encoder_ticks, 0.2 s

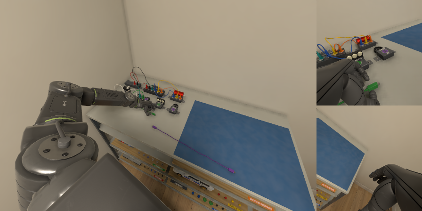R joints 117 113 -93 133 85 -78 20, 344 -419 310, 0 0 -100, 100 1 0, 81, tips 13 -10 103, 18 89 104, 3 90 105, -11 90 102, -24 88 86. L joints 59 72 -96 81 147 -18 -31, 505 386 22, 2 -50 -86, -100 -3 0, 13, tips 14 -21 91, 15 -58 92, 5 -36 62, -8 -33 56, -18 -33 50. Torso joints 801. Base. Head 37 46. Camera 116 48 623, 56 42 -72, 60 -80 0
3382,3335,991,3560,3013,1157,2273,81,13,-10,103,18,89,104,3,90,105,-11,90,102,-24,88,86,2715,2872,955,2965,3722,1845,1690,13,14,-21,91,15,-58,92,5,-36,62,-8,-33,56,-18,-33,50,801,0,0,2048,2464,2569

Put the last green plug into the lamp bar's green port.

3383,3336,993,3561,3015,1155,2273,81,13,-10,103,18,89,104,3,90,105,-11,90,102,-24,88,86,2659,2836,1003,2919,3732,1857,1675,12,15,-22,91,14,-58,92,5,-37,62,-8,-34,55,-18,-33,50,800,0,0,2048,2463,2569
